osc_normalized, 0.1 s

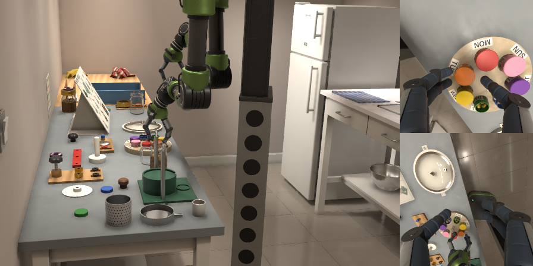R 277 -417 262, 0 0 -100, -98 -18 0, 56, tips 0 -37 145, 12 36 147, -12 36 146. L 288 -131 62, 0 0 -100, 98 -20 0, 51, tips 0 35 145, 12 -34 147, -12 -33 147. Base. Camera -129 1826 665, 12 -95 -28, -99 -13 3

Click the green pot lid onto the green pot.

[0.000, -0.002, -0.001, 0.000, 0.000, 0.000, 0.11, 0.000, 0.000, 0.000, 0.000, 0.000, 0.000, 0.000, 0.000, 0.000, 0.061, 0.128, 0.051, -0.001, 0.000, 0.070, 0.09, 0.000, 0.000, 0.000, 0.000, 0.000, 0.000, 0.000, 0.000, 0.000, 0.000, 0.000, 0.000]
